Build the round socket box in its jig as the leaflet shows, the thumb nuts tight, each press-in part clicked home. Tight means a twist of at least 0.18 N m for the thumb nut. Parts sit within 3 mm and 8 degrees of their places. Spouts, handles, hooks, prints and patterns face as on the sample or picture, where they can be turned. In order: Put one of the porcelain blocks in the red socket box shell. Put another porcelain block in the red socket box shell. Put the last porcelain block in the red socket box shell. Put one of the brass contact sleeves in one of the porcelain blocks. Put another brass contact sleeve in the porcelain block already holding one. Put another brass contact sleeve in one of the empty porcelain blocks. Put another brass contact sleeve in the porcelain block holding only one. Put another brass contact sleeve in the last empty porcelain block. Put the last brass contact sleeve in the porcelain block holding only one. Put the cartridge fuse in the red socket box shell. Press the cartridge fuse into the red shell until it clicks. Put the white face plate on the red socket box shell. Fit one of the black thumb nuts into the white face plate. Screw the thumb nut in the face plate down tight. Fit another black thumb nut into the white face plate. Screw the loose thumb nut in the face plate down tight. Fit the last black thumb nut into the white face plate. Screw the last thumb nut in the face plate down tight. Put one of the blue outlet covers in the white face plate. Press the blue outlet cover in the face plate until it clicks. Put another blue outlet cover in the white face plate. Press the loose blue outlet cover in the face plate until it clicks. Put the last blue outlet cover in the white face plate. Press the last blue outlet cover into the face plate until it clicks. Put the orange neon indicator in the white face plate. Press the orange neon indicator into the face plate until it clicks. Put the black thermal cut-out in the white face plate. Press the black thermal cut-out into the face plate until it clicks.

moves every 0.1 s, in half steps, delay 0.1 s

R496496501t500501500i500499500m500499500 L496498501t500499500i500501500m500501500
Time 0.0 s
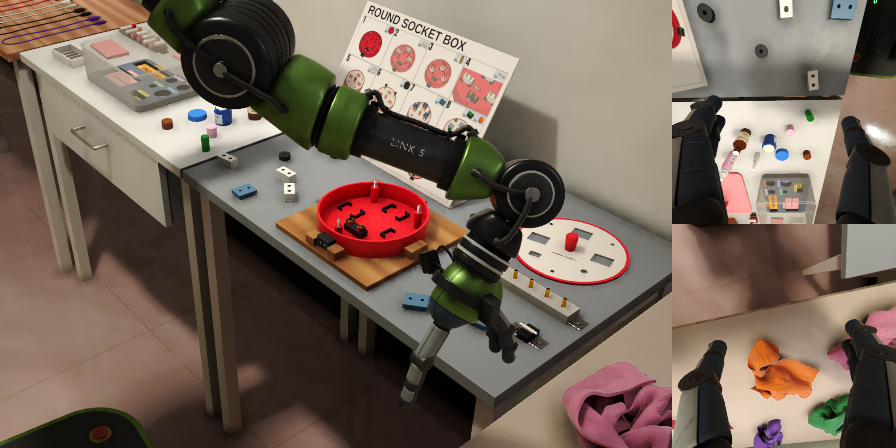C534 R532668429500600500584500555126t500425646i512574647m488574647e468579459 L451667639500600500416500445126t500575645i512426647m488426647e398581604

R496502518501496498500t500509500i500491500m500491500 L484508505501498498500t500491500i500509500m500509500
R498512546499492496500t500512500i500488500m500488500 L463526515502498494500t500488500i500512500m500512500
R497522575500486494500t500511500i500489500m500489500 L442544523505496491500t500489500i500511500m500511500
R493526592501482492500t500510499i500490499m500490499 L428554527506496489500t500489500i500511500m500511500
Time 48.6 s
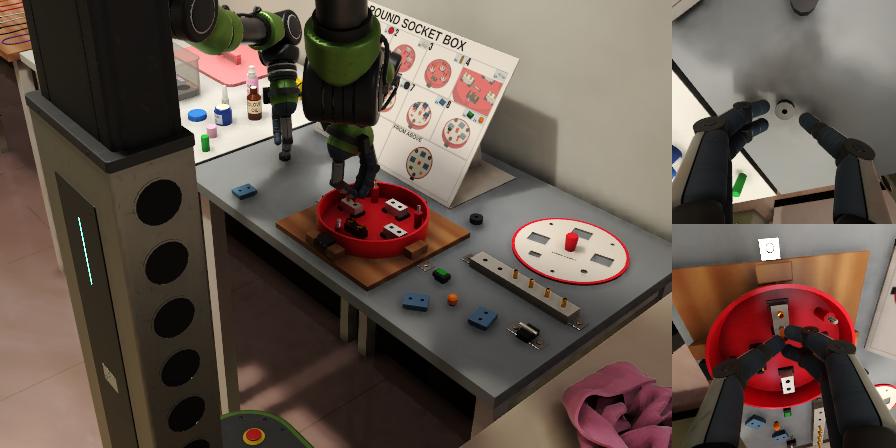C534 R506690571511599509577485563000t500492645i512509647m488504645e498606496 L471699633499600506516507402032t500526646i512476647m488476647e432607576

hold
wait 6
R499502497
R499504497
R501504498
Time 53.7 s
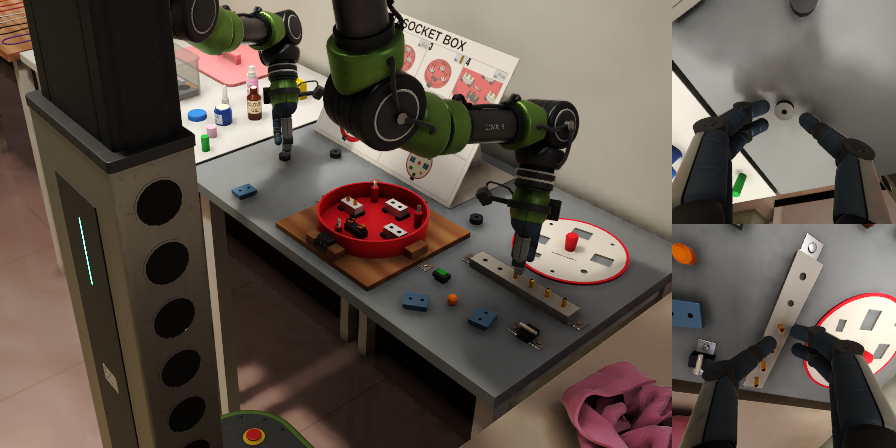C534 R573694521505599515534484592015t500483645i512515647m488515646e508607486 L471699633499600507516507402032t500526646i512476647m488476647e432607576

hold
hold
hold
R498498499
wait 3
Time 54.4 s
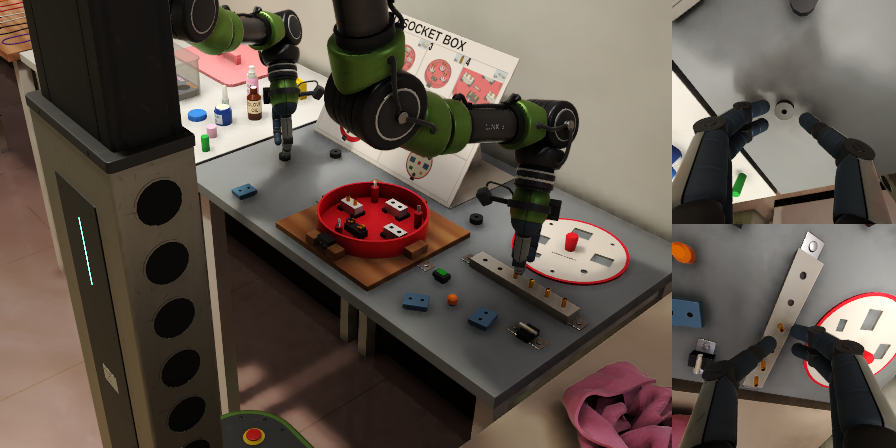C534 R573694522506599515534484593015t500483645i512515647m488515646e508607486 L471699633499600507516507402032t500526646i512476647m488476647e432607576

R498508499
R498518499
R498524499
R498522499t500504500i500495500m500496500
R498516499t500505500i500494500
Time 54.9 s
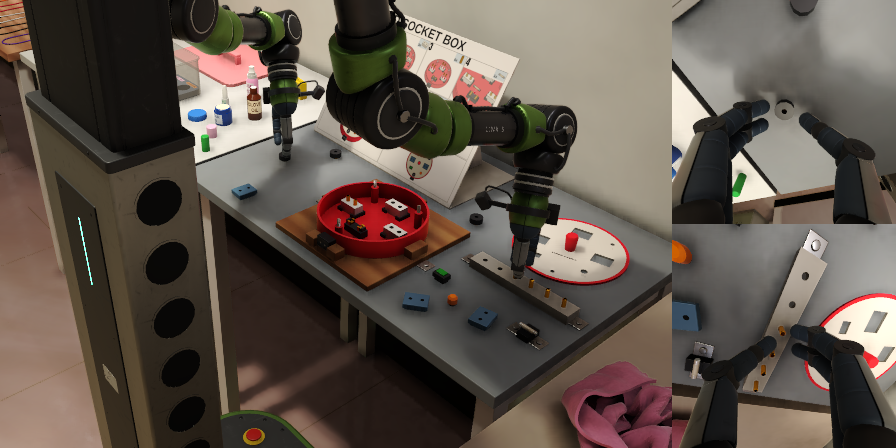C534 R573696522506599515534484593015t500483645i512515647m488515646e509606486 L471699633499600507516507402032t500526646i512476647m488476647e432607576

R498510499t500505500i500494500m500496500
Rt500505500i500494499m500495500
Rt500505500i500494499m500495500
Rt500505500i500495500m500495500
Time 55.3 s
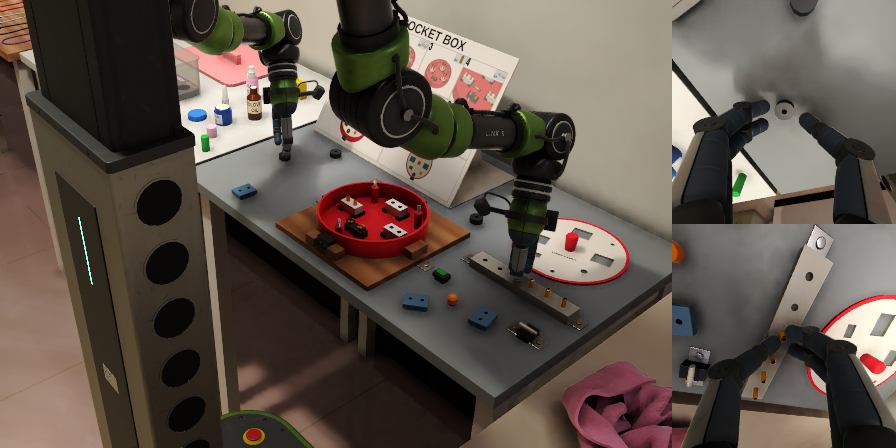C534 R573699522506599515534484593005t500488645i512509647m488511646e509606487 L471699633499600507516507402032t500526646i512476647m488476647e432607576

Rt500499500i500500499m500495500
Rt500502499i500497499m500499500
Rt500506497i500495497m500498498
hold
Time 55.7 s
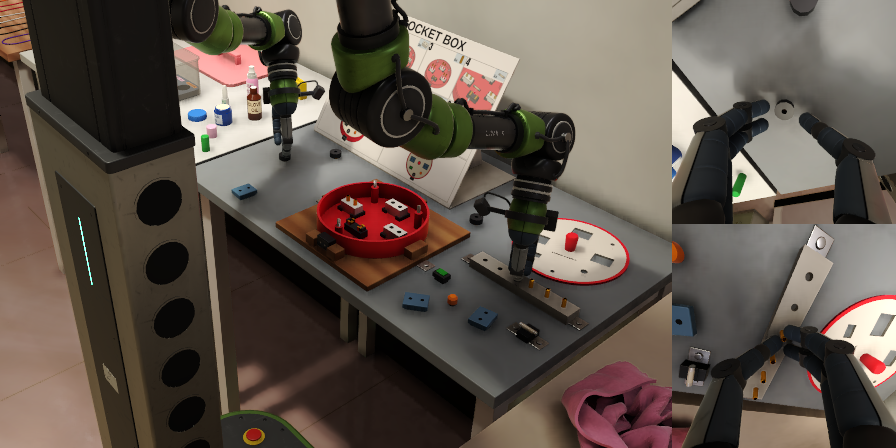C534 R573699522506599515534484593000t500490646i512508647m488506647e509606487 L471699633499600507516507402032t500526646i512476647m488476647e432607576

R499496497i500494498m500498499
R499484497
R497468503500498500500
R481456525500492500500
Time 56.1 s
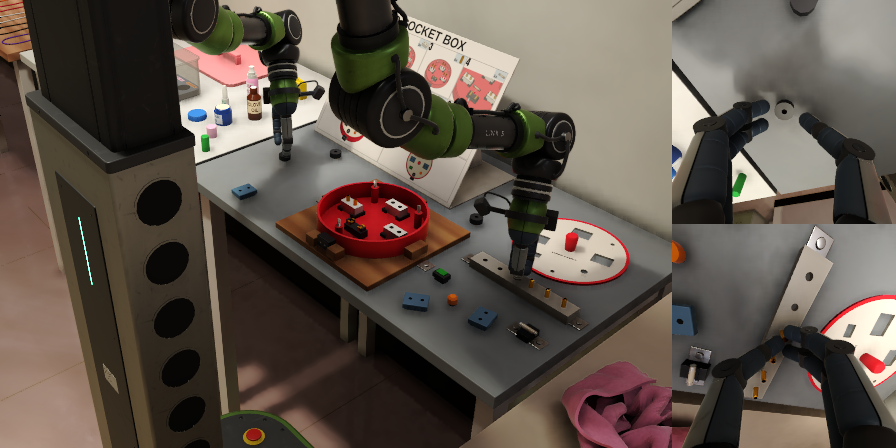C534 R573698522506599515534484593000t500492645i512508647m488504645e509606487 L471699633499600507516507402032t500526646i512476647m488476647e432607576

R460454552500484500500
R442460574500478500500
R434466586500476500500
R431472591500476500500
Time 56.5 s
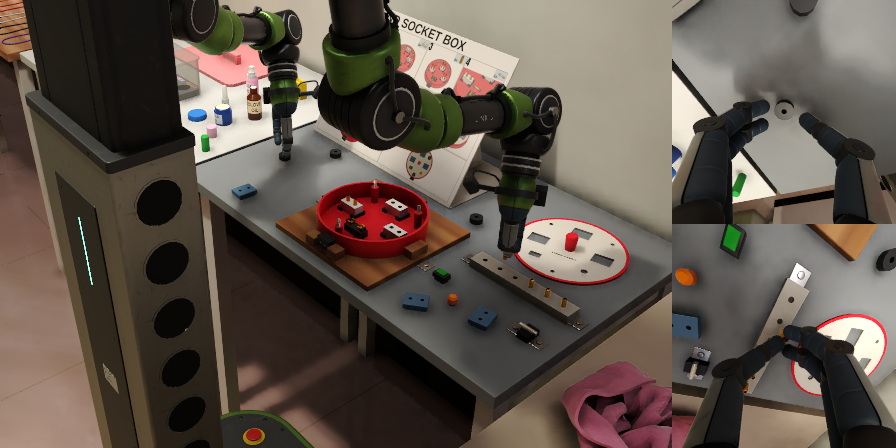C534 R567691529505599515527485595000t500492645i512508647m488504645e505607486 L471699633499600507516507402032t500526646i512476647m488476647e432607576

R429476590502476501500
R427480590501476503500
R425484587501478503500
R423488589500478500500
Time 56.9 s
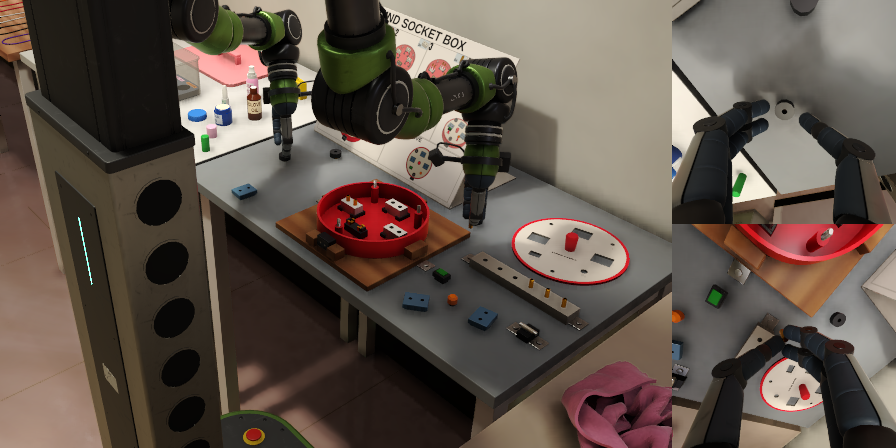C534 R555686546502599515512485598000t500492645i512508647m488504645e504607489 L471699633499600507516507402032t500526646i512476647m488476647e432607576

R422492586500476500500
R418498583502476501500
R417508574501476503500
R423520555501476503500t500503499i500493497
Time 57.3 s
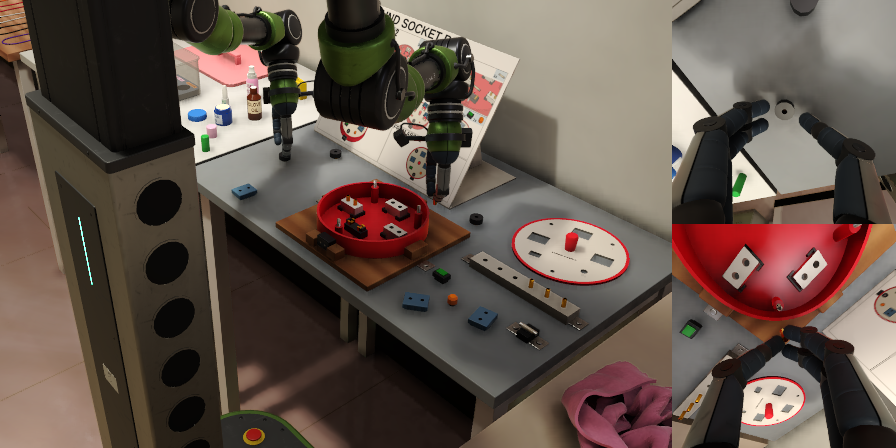C534 R541685563500599515498485599000t500492645i512508647m488504645e504606496 L471699633499600507516507402032t500526646i512476647m488476647e432607576

R437530532501478503500
R461528510502484501500
R483518501
hold
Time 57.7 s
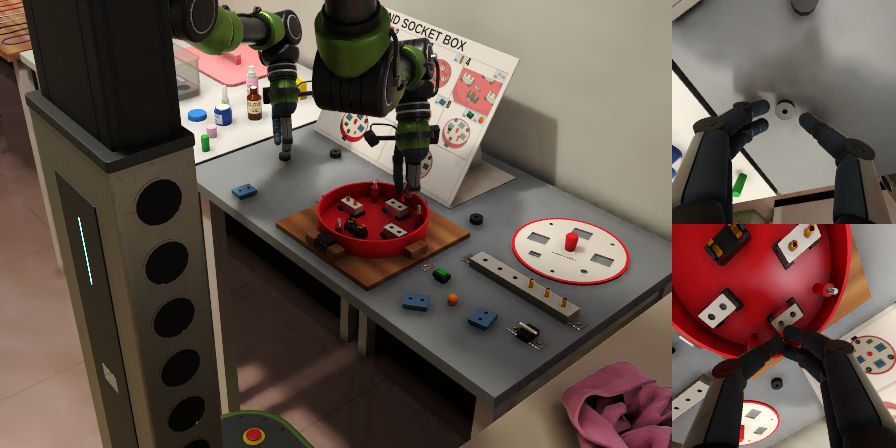C534 R529689571498599515484485598000t500492645i512508647m488504645e502605501 L471699633499600506516507402032t500526646i512476647m488476647e432607576

hold
hold
hold
hold
hold
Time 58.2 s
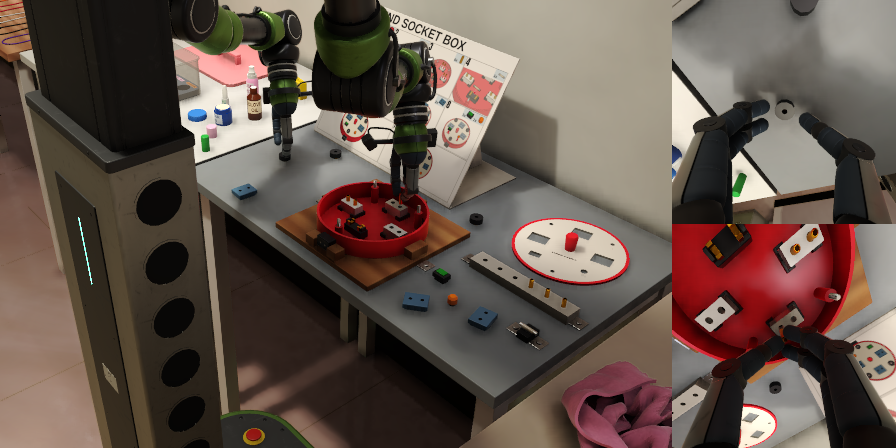C534 R529690571497599515483484597000t500492645i512508647m488504645e502605501 L471699633499600506516507402032t500526646i512476647m488476647e432607576

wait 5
R498500499
R496504499
R496506499
R499506497
R501508498
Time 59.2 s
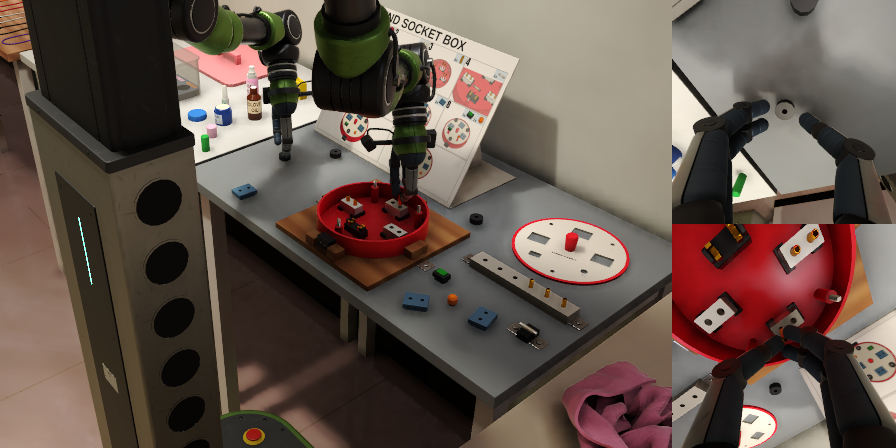C534 R528691571497599515483484597000t500492645i512508647m488504645e502605501 L471699633499600506516507402032t500526646i512476647m488476647e432607576

R501510498
hold
hold
R499500497
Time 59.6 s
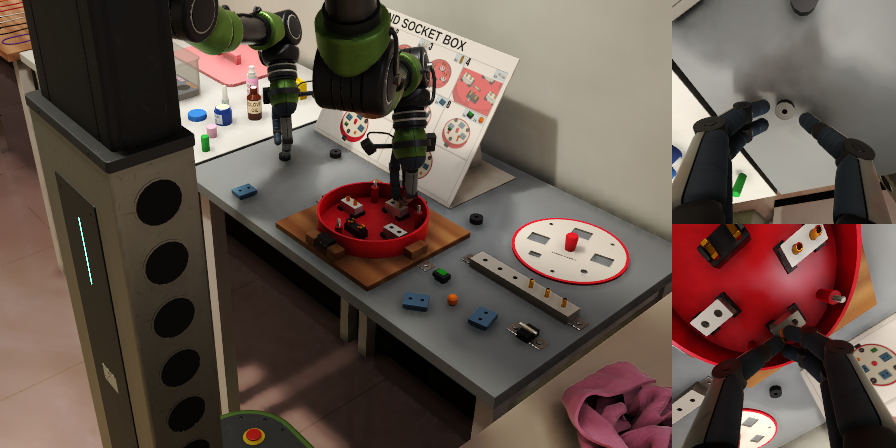C534 R528693571497599515483484597000t500492645i512508647m488504645e502604502 L471699633499600506516507402032t500526646i512476647m488476647e432607576

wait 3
R501502498
R501504498t500503499i500494498
R500504500t500501500i500498499
Rt500499500i500501500m500501500
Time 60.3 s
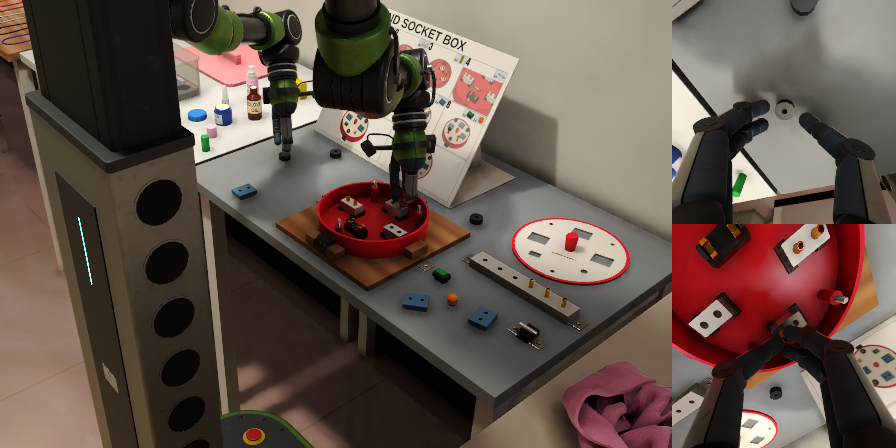C534 R528693571497599515483484597000t500492645i512508647m488504645e503604502 L471699633499600506516507402032t500526646i512476647m488476647e432607576

R499500497t500498500i500502500m500503500
Rt500497500i500503500m500504500
Rt500496499i500504499m500505500
Rt500495500i500505500m500506501
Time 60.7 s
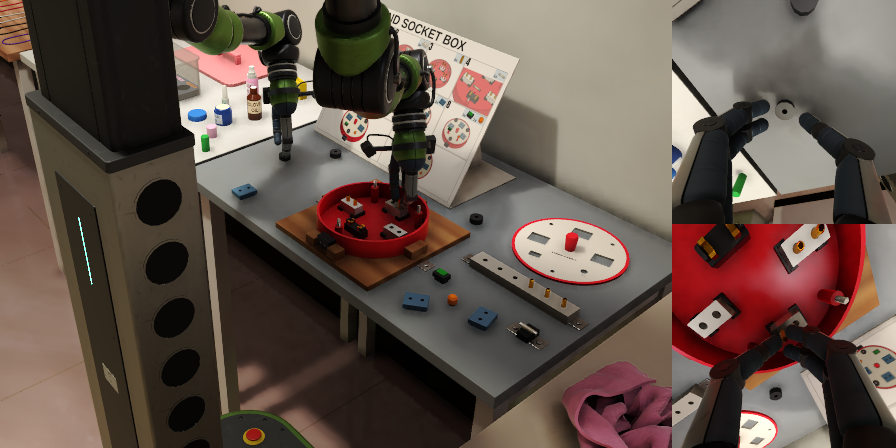C534 R528694571497599515483484597003t500489645i512510647m488507645e503604502 L471699633499600506516507402032t500526646i512476647m488476647e432607576

Rt500497500i500503500m500506501
R499496497
R499486497m500503501
R501472496500498500500
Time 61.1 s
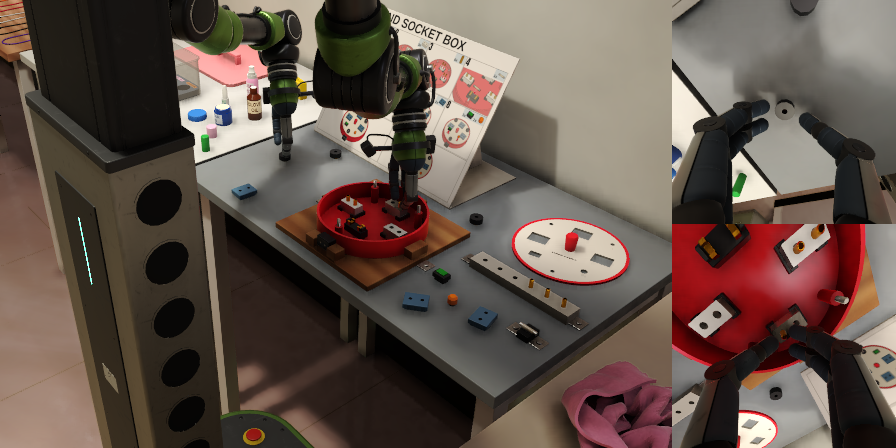C534 R528693571497599515483484597011t500485645i512514647m488513646e503604502 L471699633499600506516507402032t500526646i512476647m488476647e432607576

R516454484500486500500
R532442466500472500500t500498500i500502500m500502500
R552450443500462500500m500502500
R565464429500460500500
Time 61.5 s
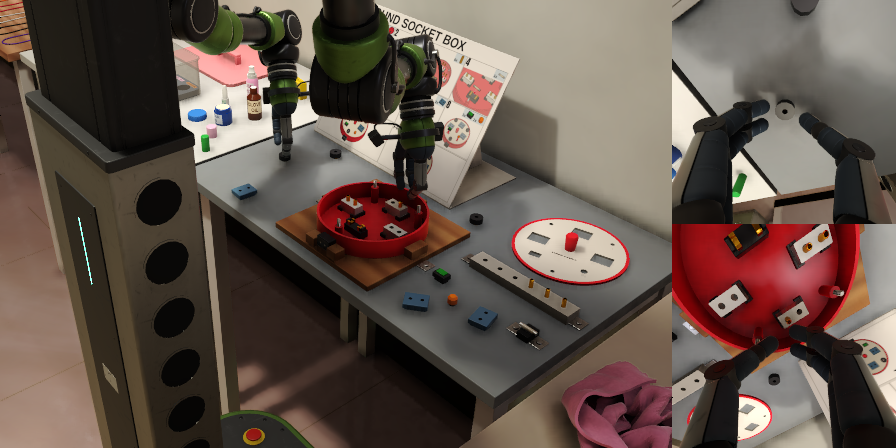C534 R532685567496599515473484595013t500485645i512514647m488514647e502605498 L471699633499600506516507402032t500526646i512476647m488476647e432607576

R575482417498460499500
R578492416498458499500
R580502416501458498500
R580508416501458498500
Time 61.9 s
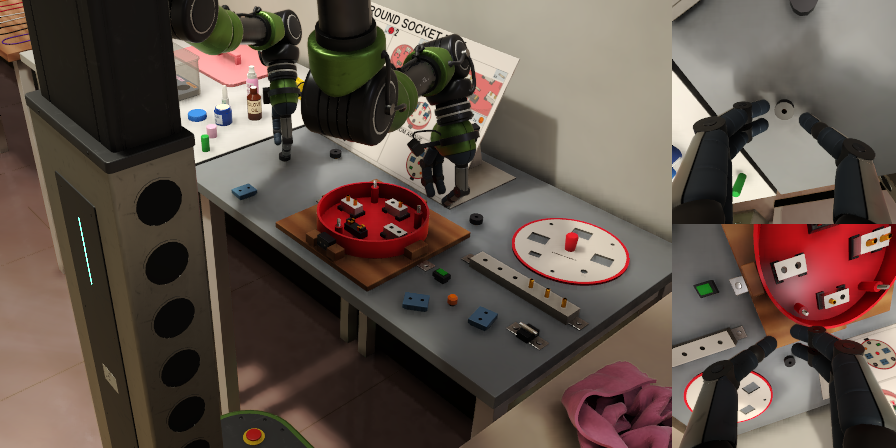C534 R545682553491599513449484585015t500484645i512515647m488515647e500607487 L471699633499600506516507402032t500526646i512476647m488476647e432607576

R578512416501460498500
R578514416499460497500
R578518416499458497500
R577522418501458498500
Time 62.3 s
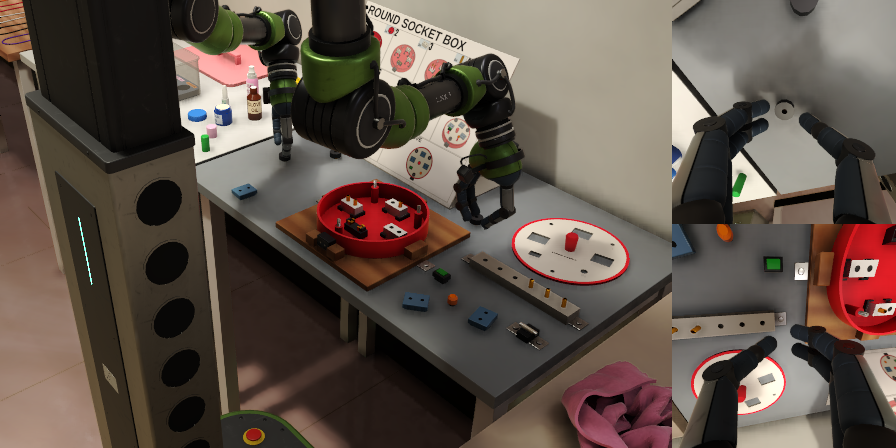C534 R559684538488599511429484569015t500483645i512516647m488515647e498608481 L471699633499600506516507402032t500526646i512476647m488476647e432607576

R575528417501458498500
R572530420501460498500
R564534432501460498500
R551534447501462498500
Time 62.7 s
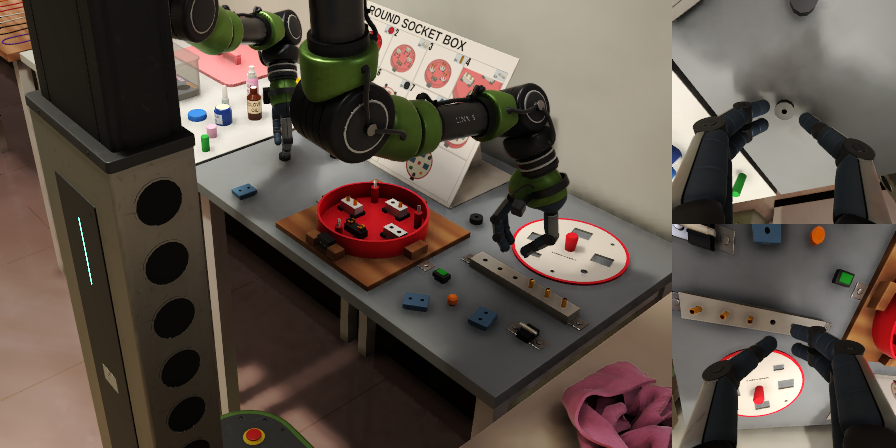C534 R574690522485599507412484546015t500483645i512516647m488515647e498608479 L471699633499600506516507402032t500526646i512476647m488476647e432607576

R529528467499472497500
R513516485
hold
hold
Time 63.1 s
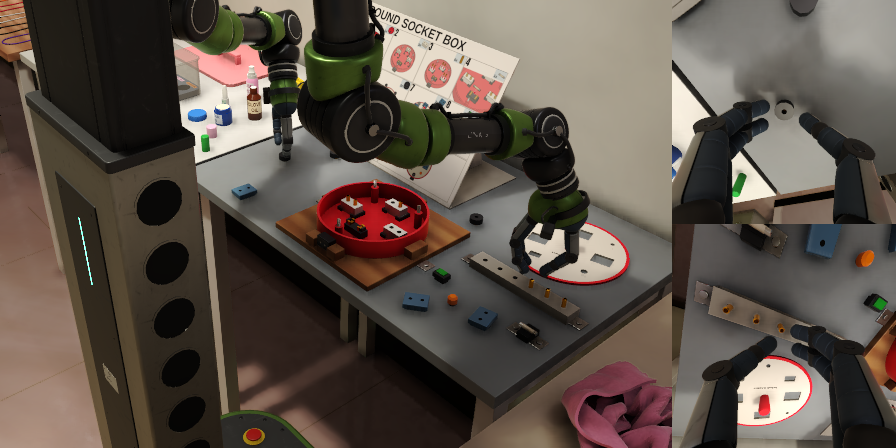C534 R578694517485599505407484534015t500483645i512516647m488515647e499608480 L471699633499600507516507402032t500526646i512476647m488476647e432607576

R498500499
hold
hold
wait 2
R499508497502500501500
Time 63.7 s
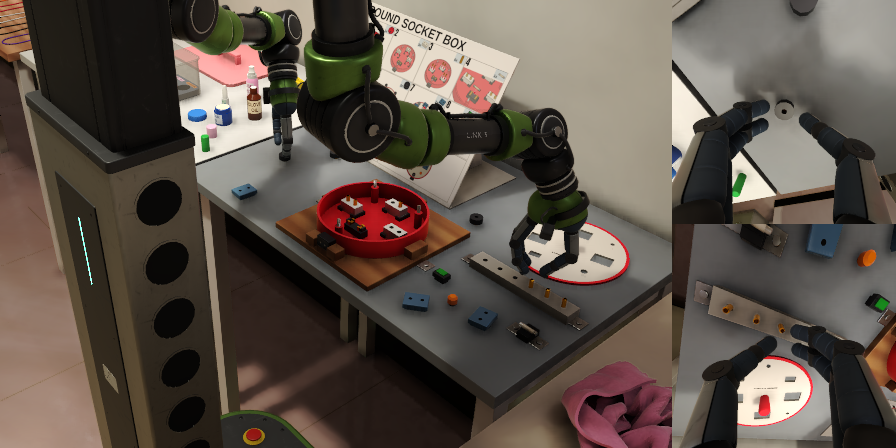C534 R578694517486599505407485535015t500483645i512516647m488515647e499608480 L471699633499600507516507402032t500526646i512476647m488476647e432607576

R499516497
R499522497
R499522497t500504500i500495500m500496500
R499518497m500495500
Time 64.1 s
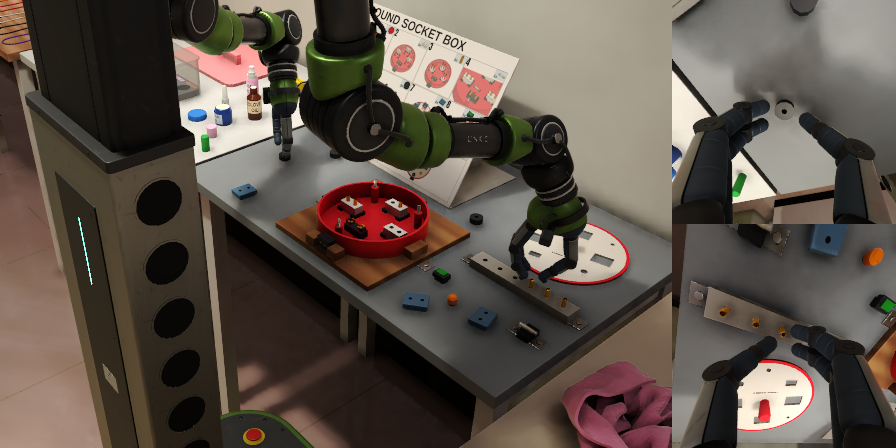C534 R578697517485599506407484534014t500484645i512515647m488515647e500608481 L471699633499600507516507402032t500526646i512476647m488476647e432607576

R499510497t500504500i500495500m500495500
Rt500505500i500494500m500495500
Ri500494500m500495500
R498500499t500505500i500494500m500495500
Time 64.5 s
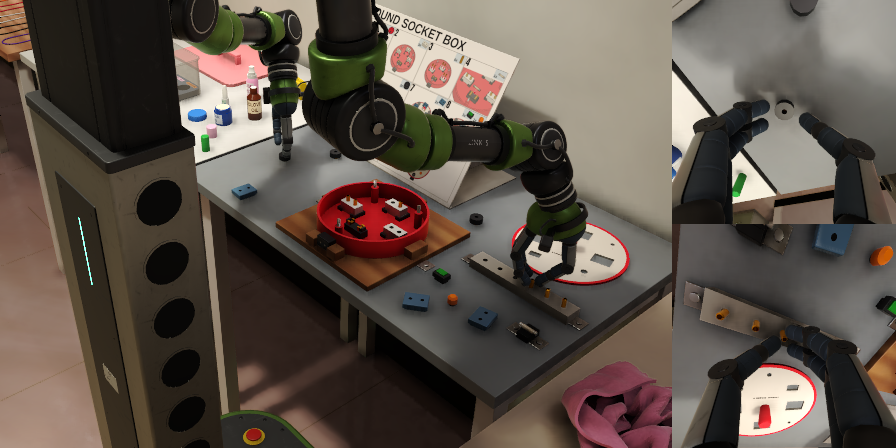C534 R578699517485599506407484534003t500489645i512509647m488509647e501608481 L471699633499600507516507402032t500526646i512476647m488476647e432607576

Rt500501500i500498499m500499500
Rt500503498i500496498m500498499
Rt500504497i500495497m500498498
Rt500506498i500494498m500496499
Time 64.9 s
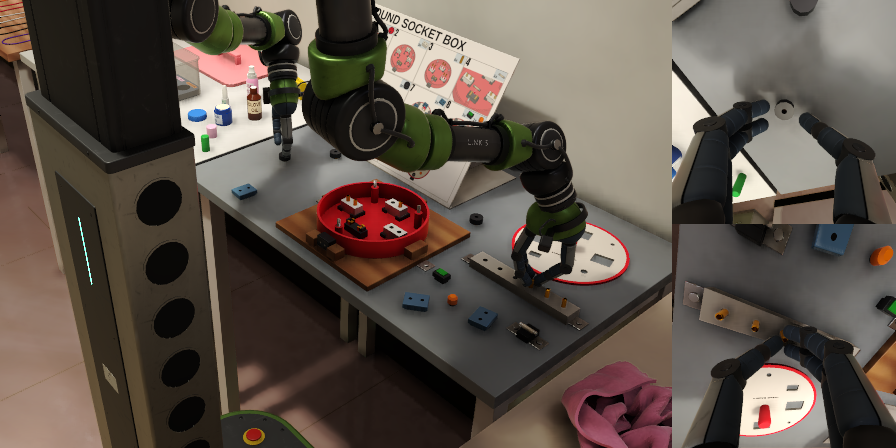C534 R578699517485599506407484534000t500491645i512508647m488506646e501608481 L471699633499600507516507402032t500526646i512476647m488476647e432607576

R499496497m500497499
R499484497t500504499i500494498
R495468503
R476454522500496500500i500493497
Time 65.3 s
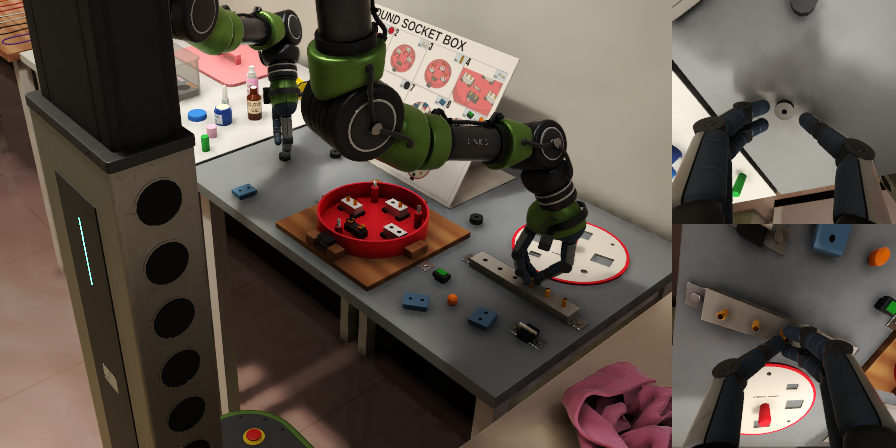C534 R578697517485599506407484535000t500492645i512508647m488504645e500608481 L471699633499600507516507402032t500526646i512476647m488476647e432607576

R452448545499494502500
R430452566501490503500
R420460577501490503500
R418468585501490503500
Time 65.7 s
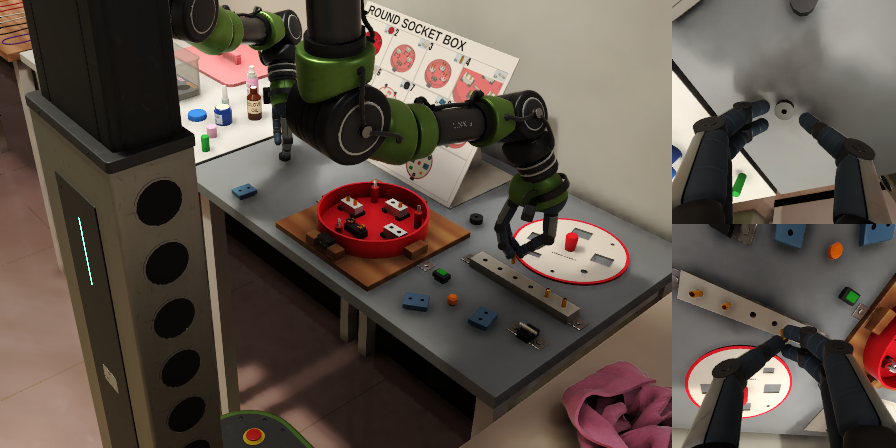C534 R570689526485599505406484531000t500492645i512507647m488504645e496608478 L471699633499600507516507402032t500526646i512476647m488476647e432607576

R417472587501490503500
R419476589501490503500
R419480589501490503500
R418484591501490503500
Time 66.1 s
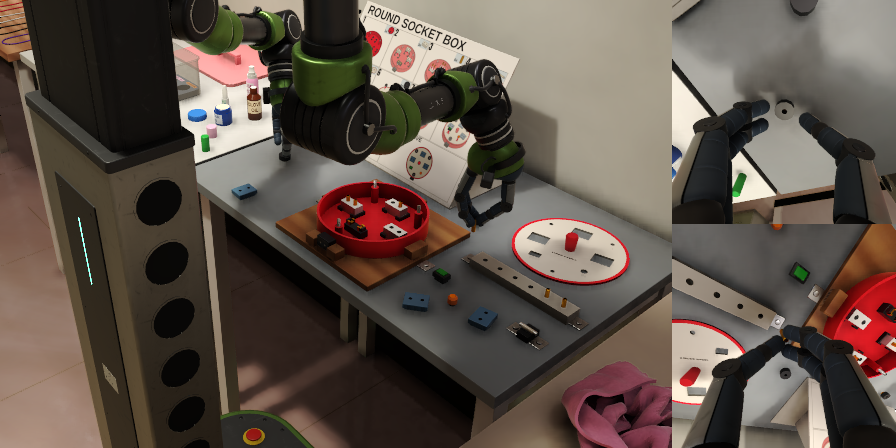C534 R555684542484599504404483524000t500492645i512507647m488504645e495608477 L471699633499600507516507402032t500526646i512476647m488476647e432607576

R416486591502490501500
R415490592502490501500
R416496591500490500500
R416506591500490500500
